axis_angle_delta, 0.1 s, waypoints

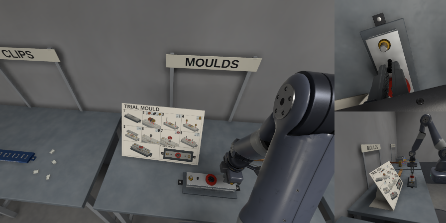R 374 -9 101, 0 0 -100, -99 -14 0, 9. Base. Camera 21 173 796, 70 17 -69, 24 -97 0

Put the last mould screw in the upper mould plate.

position: 0.1 0.0 -2.5; rotation: -0.76 0.65 0.09 0.6; gripper: 0.0
base: -0.1 0.0 0.0
